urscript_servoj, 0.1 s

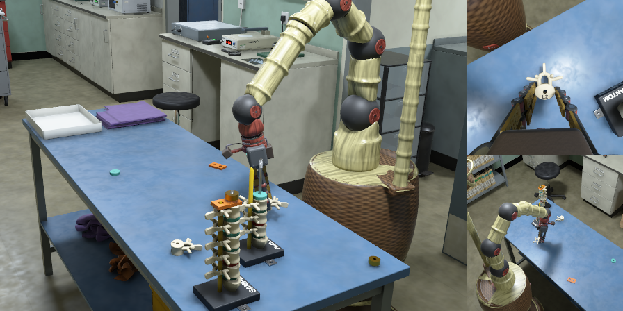R joints -24 0 42 95 8 54 -152, 426 210 58, -21 3 -98, 17 98 0, 43. Torso joints 109. Base. Camera 923 1626 749, -25 -90 -35, -96 26 2
servoj([-0.4155, -0.0029, 0.7258, 1.6646, 0.1443, 0.9363, -2.6484])
rq_move(173)
set_torso([0.109])
set_base([0.000, 0.000, 0.0000])

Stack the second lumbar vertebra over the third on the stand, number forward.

servoj([-0.4080, -0.0669, 0.6634, 1.6738, 0.1532, 1.0432, -2.5452])
rq_move(194)
set_base([0.000, 0.000, -0.0001])
